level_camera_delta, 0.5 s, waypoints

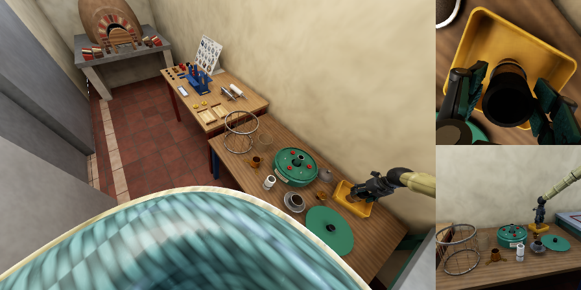R 814 830 277, 0 100 0, 85 0 -53, 65. Base. Camera 1621, 0 79 61, 100 0 0

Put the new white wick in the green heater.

R500470500500500500500 B500500500
